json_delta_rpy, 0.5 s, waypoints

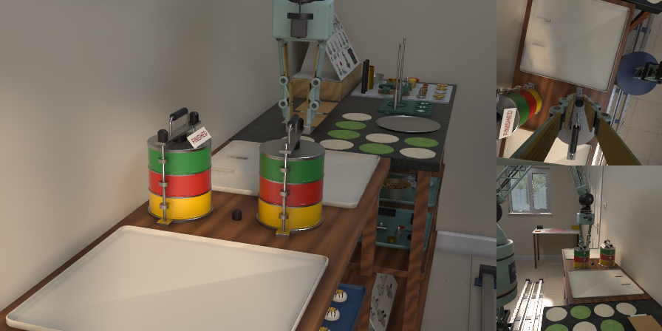R 615 253 217, 0 0 -100, -99 -11 0, 31. Camera 265 1656 573, 30 -90 -31, -95 -32 2

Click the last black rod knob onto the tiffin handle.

{"arm": {"position": {"x": 4.7, "y": 3.8, "z": 41.7}, "rotation": {"roll": 0.0, "pitch": -0.1, "yaw": -0.2}}}
